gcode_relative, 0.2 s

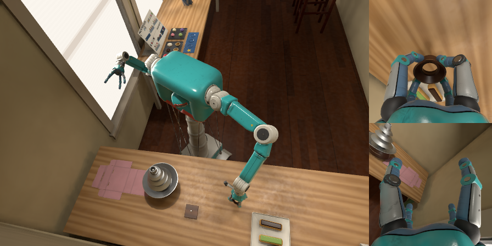R 271 -423 447, 85 50 -17, 51 -86 -2, 126, tips 0 -73 123, 72 0 123, 0 72 123, -72 0 123. L 325 614 97, 12 1 -99, -69 -72 -9, 37, tips 0 24 122, 26 0 122, 0 -27 122, -25 0 122. Base. Camera 663 759 1456, -34 -46 -82, -65 74 -15

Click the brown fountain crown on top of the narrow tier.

T2 G91 G1 X-1.1 Y-35.1 Z28.4 A1.1 B-5.0 C-2.2 S22.4
